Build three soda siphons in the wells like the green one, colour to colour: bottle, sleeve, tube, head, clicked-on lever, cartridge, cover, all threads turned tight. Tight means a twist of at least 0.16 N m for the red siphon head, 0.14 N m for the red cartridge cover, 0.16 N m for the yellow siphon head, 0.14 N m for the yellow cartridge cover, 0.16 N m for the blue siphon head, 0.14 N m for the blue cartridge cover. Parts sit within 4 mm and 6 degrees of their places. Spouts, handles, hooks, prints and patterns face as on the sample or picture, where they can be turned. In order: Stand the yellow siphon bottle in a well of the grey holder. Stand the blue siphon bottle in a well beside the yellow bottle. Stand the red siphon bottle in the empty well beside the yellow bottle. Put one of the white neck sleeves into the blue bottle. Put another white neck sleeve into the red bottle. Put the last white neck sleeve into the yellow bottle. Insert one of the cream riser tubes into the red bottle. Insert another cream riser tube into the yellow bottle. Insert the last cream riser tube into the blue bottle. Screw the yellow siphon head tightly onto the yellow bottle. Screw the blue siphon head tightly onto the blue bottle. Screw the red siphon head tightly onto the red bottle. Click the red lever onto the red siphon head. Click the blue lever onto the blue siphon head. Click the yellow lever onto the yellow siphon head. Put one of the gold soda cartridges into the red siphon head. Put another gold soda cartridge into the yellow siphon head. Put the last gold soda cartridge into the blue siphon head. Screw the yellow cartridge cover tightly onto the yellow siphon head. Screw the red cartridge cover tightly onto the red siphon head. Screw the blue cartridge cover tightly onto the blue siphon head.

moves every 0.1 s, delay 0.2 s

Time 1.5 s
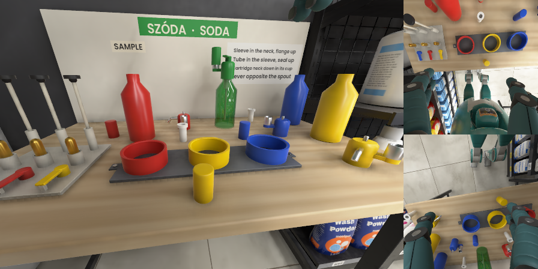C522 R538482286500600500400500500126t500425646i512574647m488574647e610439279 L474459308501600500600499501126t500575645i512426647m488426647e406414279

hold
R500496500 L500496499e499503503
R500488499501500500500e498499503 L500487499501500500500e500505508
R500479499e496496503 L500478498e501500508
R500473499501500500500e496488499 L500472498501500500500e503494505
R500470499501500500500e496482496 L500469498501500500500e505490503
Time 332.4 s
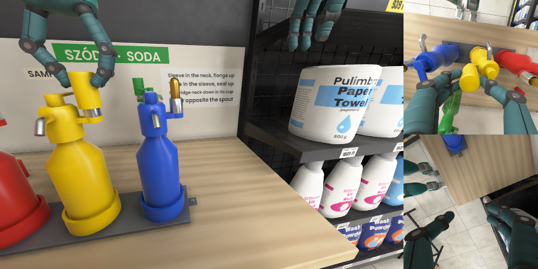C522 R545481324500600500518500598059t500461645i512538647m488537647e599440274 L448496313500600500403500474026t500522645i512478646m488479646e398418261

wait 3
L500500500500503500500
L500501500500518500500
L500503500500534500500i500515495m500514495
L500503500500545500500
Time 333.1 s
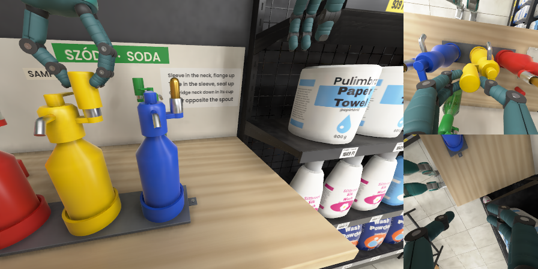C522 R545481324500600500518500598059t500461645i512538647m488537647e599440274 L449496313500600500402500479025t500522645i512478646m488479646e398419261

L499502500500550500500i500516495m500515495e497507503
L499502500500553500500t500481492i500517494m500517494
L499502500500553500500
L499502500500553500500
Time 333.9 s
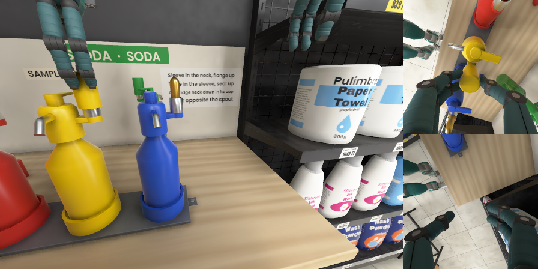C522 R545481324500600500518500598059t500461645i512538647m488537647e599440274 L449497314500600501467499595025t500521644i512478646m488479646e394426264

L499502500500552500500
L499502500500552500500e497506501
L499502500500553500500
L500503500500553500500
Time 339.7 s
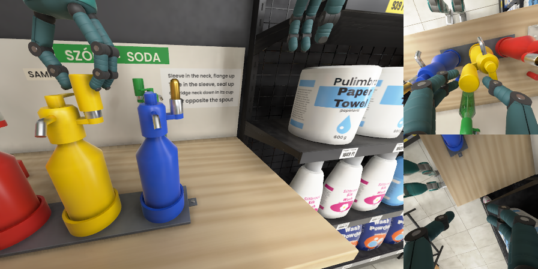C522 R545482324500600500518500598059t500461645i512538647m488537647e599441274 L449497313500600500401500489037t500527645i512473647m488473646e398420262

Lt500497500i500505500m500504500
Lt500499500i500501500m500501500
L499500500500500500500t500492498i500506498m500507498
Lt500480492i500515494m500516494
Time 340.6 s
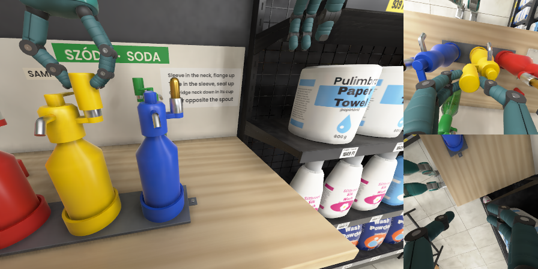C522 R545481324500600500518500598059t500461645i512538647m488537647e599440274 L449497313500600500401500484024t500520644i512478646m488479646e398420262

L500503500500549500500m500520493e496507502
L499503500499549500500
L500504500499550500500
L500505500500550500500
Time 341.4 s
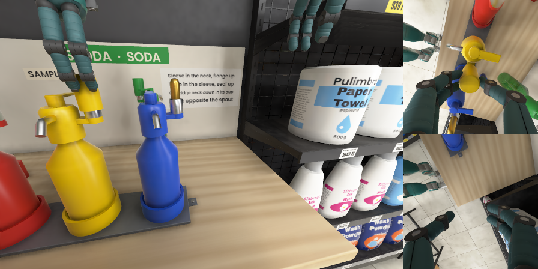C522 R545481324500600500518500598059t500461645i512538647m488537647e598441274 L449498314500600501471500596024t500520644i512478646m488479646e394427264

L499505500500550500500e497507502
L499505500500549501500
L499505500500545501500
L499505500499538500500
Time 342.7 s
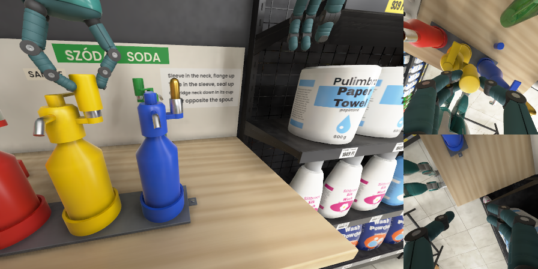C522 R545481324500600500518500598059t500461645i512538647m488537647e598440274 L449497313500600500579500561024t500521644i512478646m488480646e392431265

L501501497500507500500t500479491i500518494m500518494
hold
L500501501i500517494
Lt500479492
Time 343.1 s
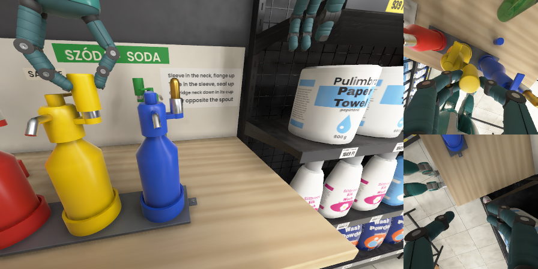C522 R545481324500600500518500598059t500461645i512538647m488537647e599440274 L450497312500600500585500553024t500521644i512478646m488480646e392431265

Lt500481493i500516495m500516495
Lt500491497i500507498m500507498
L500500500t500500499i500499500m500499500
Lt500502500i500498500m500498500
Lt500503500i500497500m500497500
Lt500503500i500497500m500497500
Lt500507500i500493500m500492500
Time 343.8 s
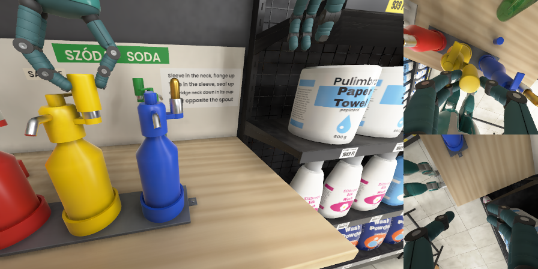C522 R545481324500600500518500598059t500461645i512538647m488537647e599440274 L450497312500600500585500553030t500523644i512476646m488477646e392431265

Lt500507501i500495500m500492500
L500496501i500496500m500492500
L500488500m500497500
L500480500m500500501
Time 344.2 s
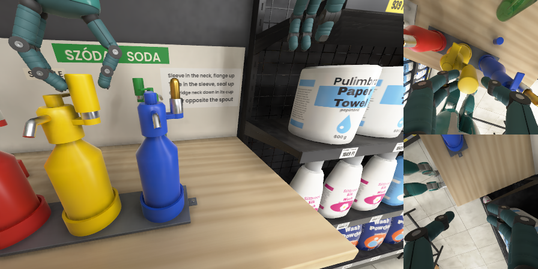C522 R545481324500600500518500598059t500461645i512538647m488537647e599440274 L450497312500600500585500553044t500530645i512470646m488469646e392431265

L500477500t500501500m500501500
L500480500
L500489500m500501500e502494498
L500496500e502494498
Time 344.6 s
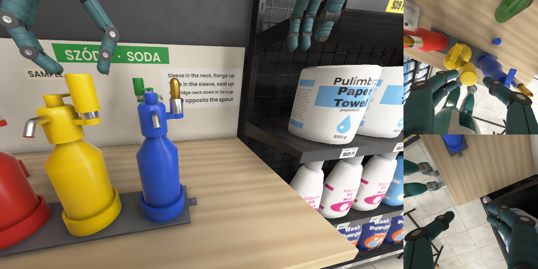C522 R545481324500600500518500598059t500461645i512538647m488537647e599440274 L450488312500600500585500552045t500532645i512470646m488468647e392428264

Le501497499
hold
hold
L493498503t500502500i500497500m500498500
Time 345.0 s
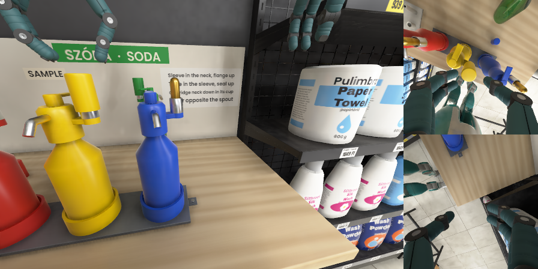C522 R545481324500600500518500598059t500461645i512538647m488537647e599440274 L450487312500600500585500552045t500532645i512470646m488469647e393427263

L485497507
L473500513t500502500
L464505517
L456509520
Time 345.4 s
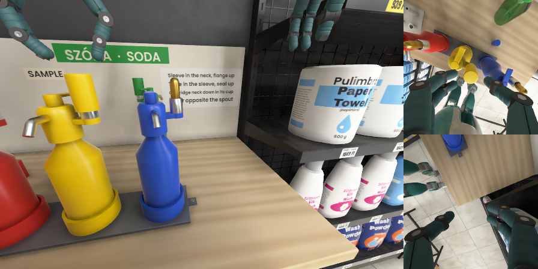C522 R545481324500600500518500598059t500461645i512538647m488537647e599440274 L444486315500600500585500552049t500533645i512467646m488467647e391428262

L453511522
L454513522
L459514519
L468514514
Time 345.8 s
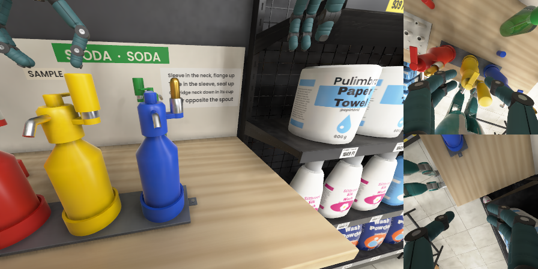C522 R545481324500600500518500598059t500461645i512538647m488537647e599440274 L424490324500600500585500552049t500534645i512467646m488467647e385433260

L479512510e498504500
L490508505
L498504502
hold
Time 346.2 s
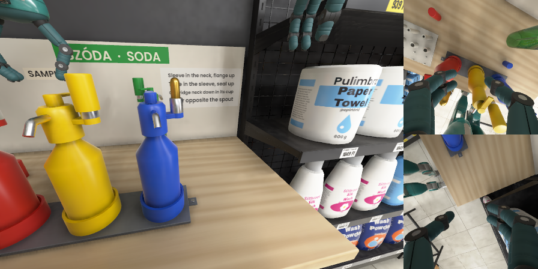C522 R545481324500600500518500598059t500461645i512538647m488537647e599440274 L414495329500600500585500553049t500534645i512467646m488467647e384436260

hold
L500500500
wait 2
B502503499
B504508496
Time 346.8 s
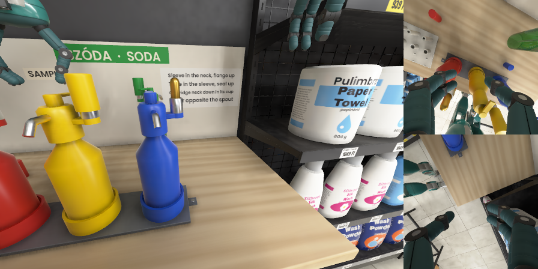C522 R545481324500600500518500598059t500461645i512538647m488537647e599440274 L414496329500600500585500552049t500534645i512467646m488467647e384436260

B507514493
B510519490
B513524488
B515528486
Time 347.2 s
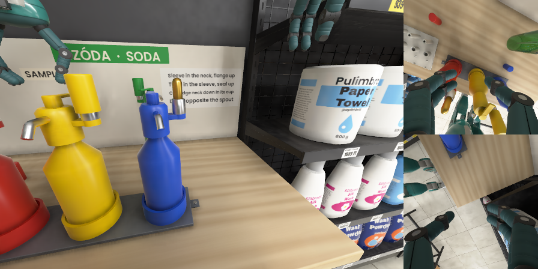C522 R545481324500600500518500598059t500461645i512538647m488537647e598440274 L414496329500600500585500553049t500534645i512467646m488467647e384436260

B517532484
B519534482
B520535482
B520536482
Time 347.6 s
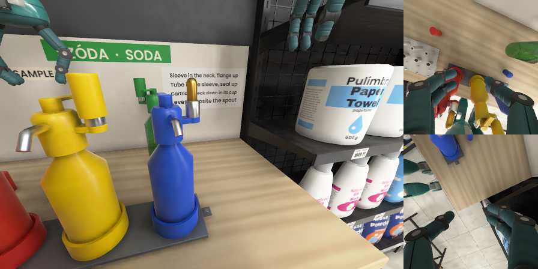C522 R545481324500600500518500598059t500461645i512538647m488537647e599440274 L414496329500600500585500553049t500534645i512467646m488467647e384436260

B519536482
B518535482
B517532483
B516529485
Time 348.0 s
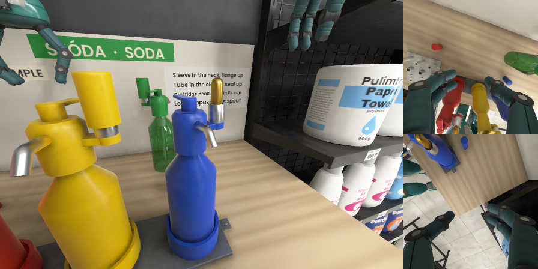C522 R545481324500600500518500598059t500461645i512538647m488537647e599440274 L414496329500600500585500552049t500534645i512467646m488467647e384436260

B514525487
B511521490
B508515492
B505510495
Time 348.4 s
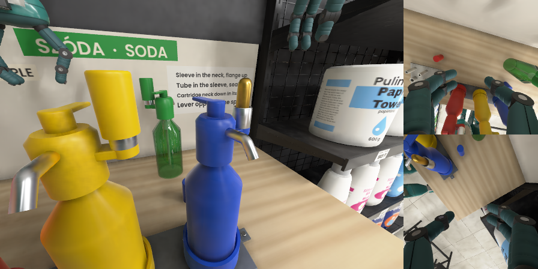C522 R545481324500600500518500598059t500461645i512538647m488537647e599440274 L414496329500600500585500552049t500534645i512467646m488467647e384436260

hold
hold
hold
L495503495
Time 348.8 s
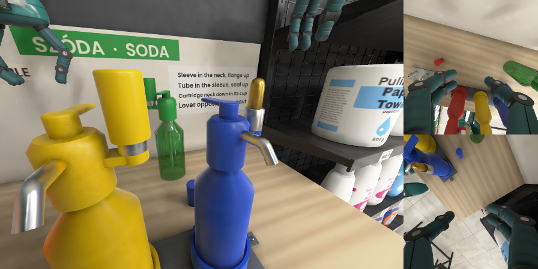C522 R545481324500600500518500598059t500461645i512538647m488537647e598440274 L414496329500600500585500552049t500534645i512467646m488467647e384436260

L488509490
L481519483
L476527477
L473534473
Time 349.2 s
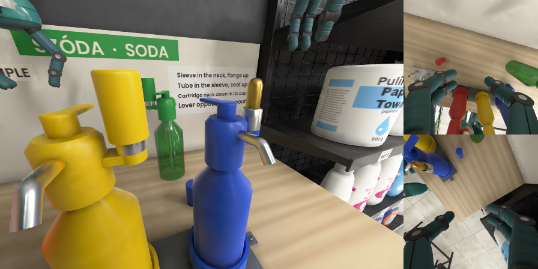C522 R545481324500600500518500598059t500461645i512538647m488537647e599440274 L410500325500600500585500552049t500534645i512467646m488467647e380437256

L471538472
L470541472
L471541472
L471542472
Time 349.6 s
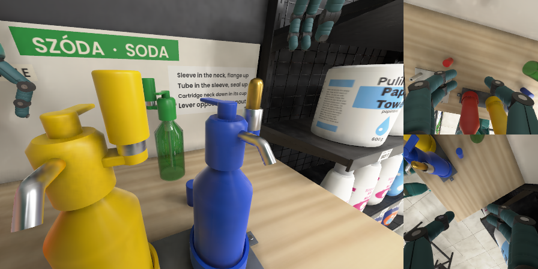C522 R545481324500600500518500598059t500461645i512538647m488537647e599440274 L398516313500600500585500552049t500534645i512467646m488467647e370442245

L472542473
L474542475
L478541479e495505491
L485534485e498505497
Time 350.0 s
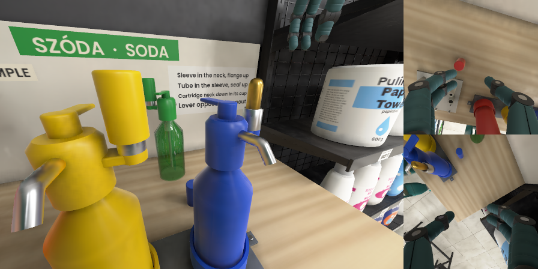C522 R545481324500600500518500598059t500461645i512538647m488537647e599440274 L386534302500600500585500553049t500534645i512467646m488467647e365447236

L491525492
L496516496
L499508498
hold
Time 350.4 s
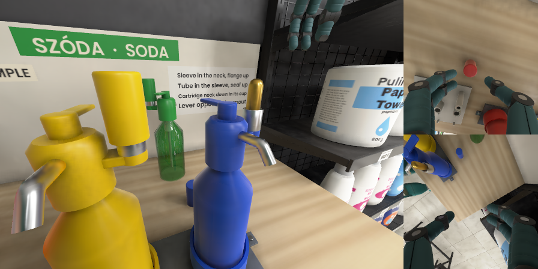C522 R545481324500600500518500598059t500461645i512538647m488537647e599440274 L381546297500600500585500553049t500534645i512467646m488467647e364449235

L500500500
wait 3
L500507501
L501514501
L501521501
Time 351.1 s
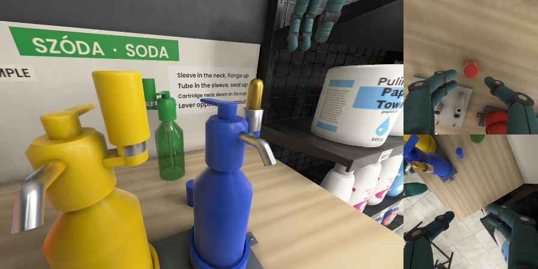C522 R545481324500600500518500598059t500461645i512538647m488537647e599440274 L381547297500600500585500553049t500534645i512467646m488467647e364450236

L500522502
L500520500
L500515500t500496500i500504500m500504500
L500510500500500500500t500488500i500511500m500512500
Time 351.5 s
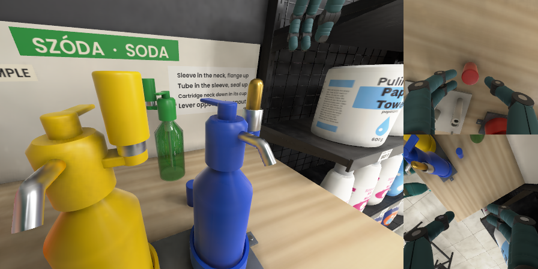C522 R545481324500600500518500598059t500461645i512538647m488537647e599440274 L381555298500600500585500553049t500534645i512467646m488467647e365453239

Li500511500m500512500
Lt500498499i500501500m500502499
L500500500t500490497i500508499m500508498
Lt500482493i500514496m500514495
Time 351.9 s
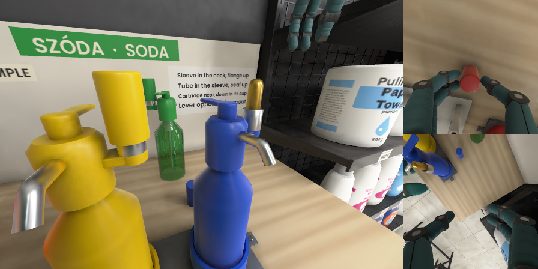C522 R545481324500600500518500598059t500461645i512538647m488537647e599440274 L381559298500600500585500553030t500524645i512476646m488477647e366454241

Lt500478492i500517495m500518495
Li500515495m500517494
Lt500485495i500512497m500514496
hold
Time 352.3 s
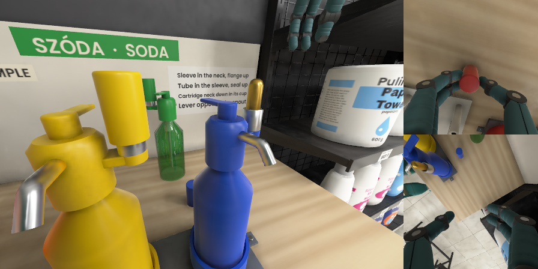C522 R545481324500600500518500598059t500461645i512538647m488537647e599440274 L381559298500600500585500553025t500521644i512478646m488478646e365454241

hold
L500490500
L502478500500499500500
L510467502500493500500
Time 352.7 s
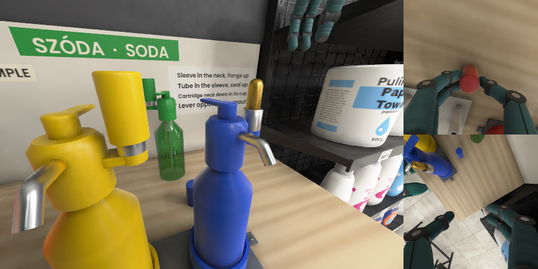C522 R545481324500600500518500598059t500461645i512538647m488537647e599440274 L381558298500600500585500553025t500521644i512479646m488478646e365454240

L518462503500486500500
L526459503500479500500
L531459501499475500500t500485495i500510496m500512496e503485499
L534459500499473500500i500511496m500513496e504485501
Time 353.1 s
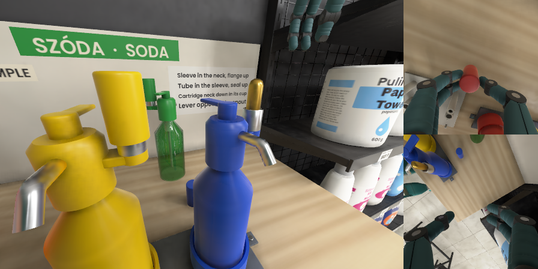C522 R545481324500600500518500598059t500461645i512538647m488537647e599440274 L387544299500600500577500564025t500521644i512479646m488479646e365448236

L535460499500471500500t500482493i500513495m500515495e504487502
L535461497500470500500t500480492i500515495m500517494
L535461495500470500500t500479491
L535460493500469500500
